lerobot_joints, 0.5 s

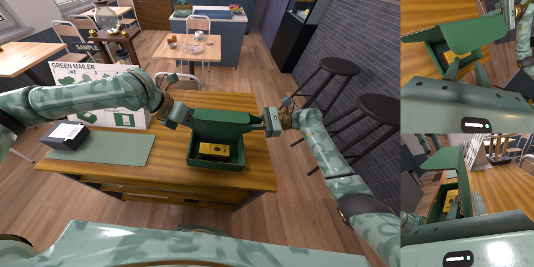R joints 36 30 -21 82 136 -92 -53, 517 -132 948, 4 97 -25, 100 -2 9, 26. L joints 84 47 -79 126 95 -64 67, 430 47 1015, 21 -62 -75, -56 -71 43, 36. Torso joints 318. Base. Head 6 53. Camera 148 7 1346, 60 6 -80, 10 -100 0
{"right_j1.pos": 36.4, "right_j2.pos": 29.6, "right_j3.pos": -20.7, "right_j4.pos": 82.4, "right_j5.pos": 135.5, "right_j6.pos": -91.9, "right_j7.pos": -52.6, "right_grip.pos": 24, "left_j1.pos": 83.9, "left_j2.pos": 47.1, "left_j3.pos": -79.3, "left_j4.pos": 126.2, "left_j5.pos": 94.7, "left_j6.pos": -64.4, "left_j7.pos": 66.5, "left_grip.pos": 33, "t1.pos": 318.5, "forward.pos": 0.0, "left.pos": 0.0, "turn_left.pos": 0.0, "pan.pos": 5.7, "tilt.pos": 52.7}

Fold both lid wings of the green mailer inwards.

{"right_j1.pos": 36.8, "right_j2.pos": 30.4, "right_j3.pos": -20.4, "right_j4.pos": 81.8, "right_j5.pos": 136.7, "right_j6.pos": -92.8, "right_j7.pos": -52.5, "right_grip.pos": 24, "left_j1.pos": 81.4, "left_j2.pos": 57.3, "left_j3.pos": -74.8, "left_j4.pos": 121.7, "left_j5.pos": 111.6, "left_j6.pos": -65.8, "left_j7.pos": 24.9, "left_grip.pos": 33, "t1.pos": 318.5, "forward.pos": 0.0, "left.pos": 0.0, "turn_left.pos": 0.0, "pan.pos": 5.6, "tilt.pos": 52.7}
